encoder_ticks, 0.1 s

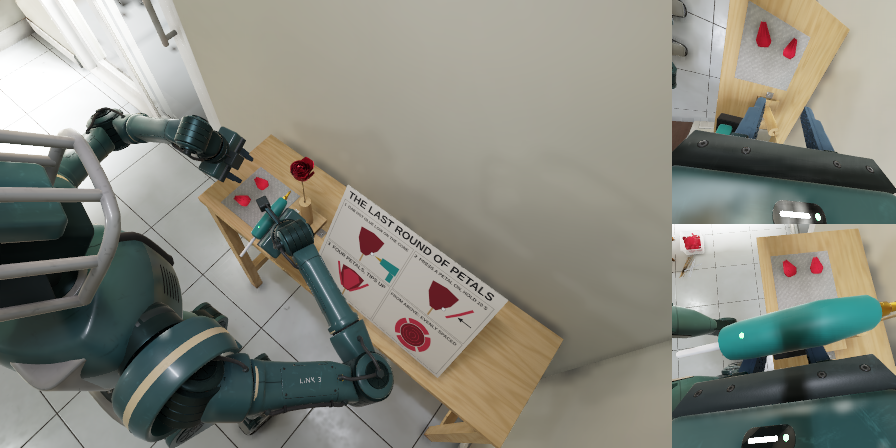R joints 49 40 -65 121 -113 64 -26, 385 -16 151, 13 61 -78, 98 3 18, 44. L joints 62 35 -59 122 -124 108 170, 439 125 228, 36 0 -93, 92 17 35, 50. Torso joints 445. Base. Camera 141 -444 1062, 35 31 -89, 65 -76 -1
2604,2506,1312,3420,763,2772,1757,44,2756,2445,1382,3436,635,3273,3982,50,445,0,0,2048

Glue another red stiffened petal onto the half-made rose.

2604,2506,1312,3421,762,2772,1758,43,2685,2492,1369,3406,626,3209,3941,50,445,0,0,2048
